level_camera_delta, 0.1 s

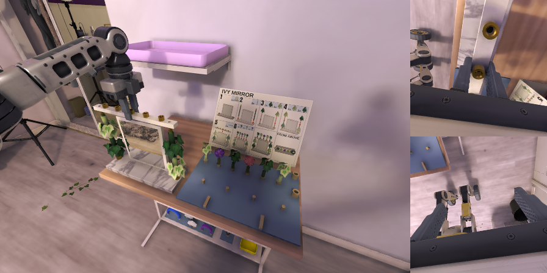R 405 104 129, 0 100 0, 93 0 -36, 110. L -236 257 495, 0 100 1, 39 -1 92, 23. Base. Head 21 35. Camera 517, 0 57 82, 100 0 0

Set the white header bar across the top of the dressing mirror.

R500500501500500500500 L499515500500500500494 B500500500 E500500
